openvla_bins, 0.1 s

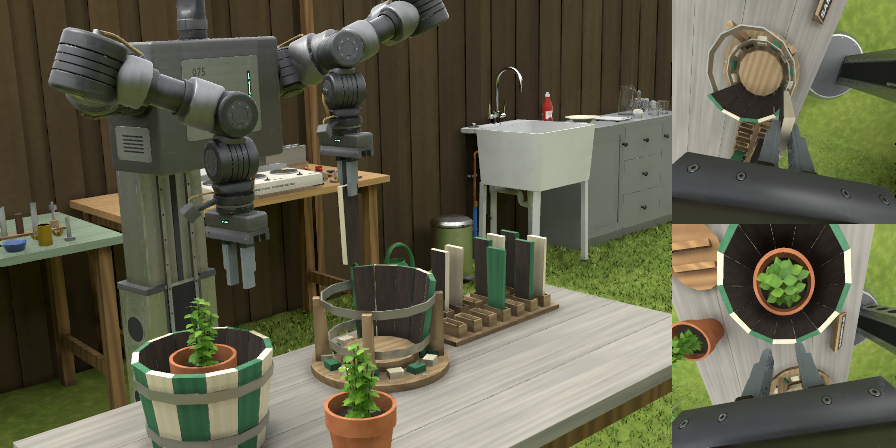R -165 96 1474, 5 97 22, -75 -10 65, 30. L 26 -72 1796, 5 97 22, -71 -12 70, 11. Base. Camera 684, -4 -97 -22

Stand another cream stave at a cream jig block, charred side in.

128 128 128 128 128 128 69 126 128 128 128 131 129 0 128 128 128
